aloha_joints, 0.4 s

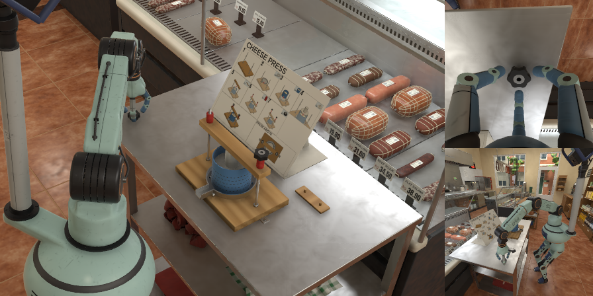R joints -29 59 59 -4 56 -3, 553 320 28, -1 -1 -100, 83 56 -1, 54, tips 0 -35 147, 30 18 146, -30 18 147. Torso joints 283. Base. Camera -874 -773 1388, 68 35 -65, 49 -87 4
[-0.506, 1.038, 1.030, -0.075, 0.973, -0.046, 0.38, 0.000, -0.035, 0.147, 0.030, 0.018, 0.146, -0.030, 0.018, 0.147, 0.283, 0.000, 0.000, 0.000]

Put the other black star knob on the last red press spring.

[-0.505, 1.055, 1.028, -0.076, 0.957, -0.046, 0.33, 0.000, -0.030, 0.147, 0.026, 0.015, 0.146, -0.025, 0.015, 0.147, 0.283, 0.000, 0.000, 0.000]
